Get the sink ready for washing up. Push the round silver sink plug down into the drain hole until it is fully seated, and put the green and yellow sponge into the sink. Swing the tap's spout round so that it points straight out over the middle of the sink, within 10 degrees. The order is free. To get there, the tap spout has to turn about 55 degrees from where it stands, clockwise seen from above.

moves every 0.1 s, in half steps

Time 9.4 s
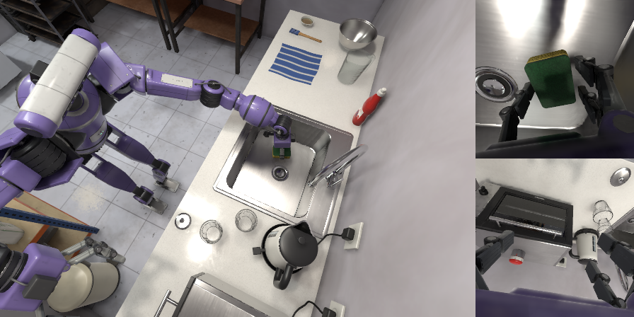C566 R428646233553582479538500593128e322637235 L565769382517598498507501600077e476690410

L493434497
L485416495500504500500e500476553
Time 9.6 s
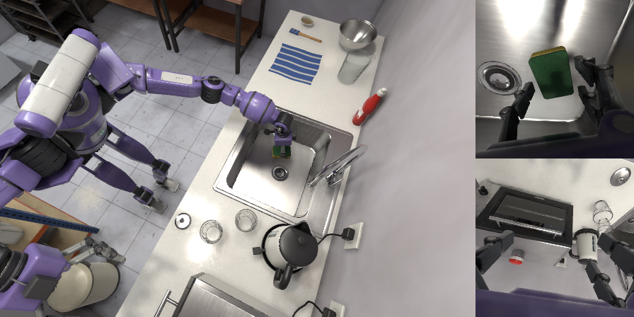C566 R428646233553582479538500593128e322637235 L565761382517598498507501600076e477688415

L475406491498508499500
L469404489498510499500
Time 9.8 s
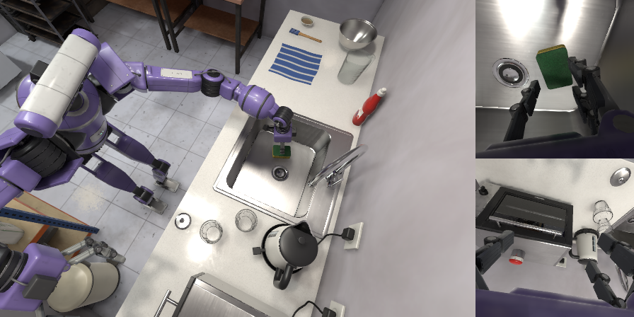C566 R428646233553582479538500593128e322637235 L562751381518598497510501599047e476685422

L468400487500510498500
L463402484500510500500
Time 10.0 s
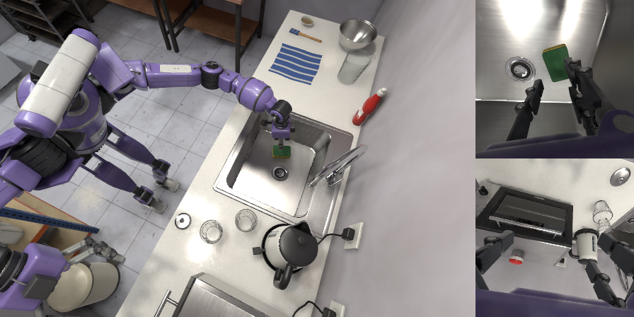C566 R428646233553582479538500593128e322637235 L558740380520598497514501599044e476680428

L458404479498512500500
L452412470498512500500
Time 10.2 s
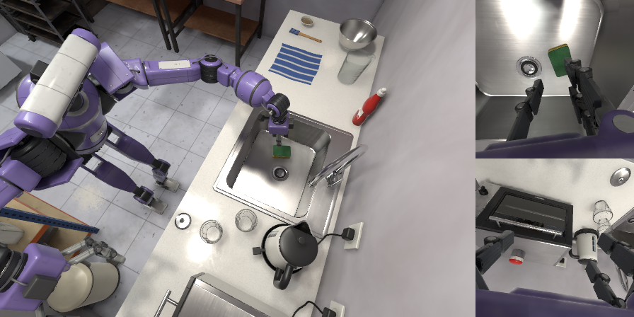C566 R428646233553582479538500593128e322637235 L554729378520598495518501598044e475676433

L445422459498512500500
L437436449498514499500
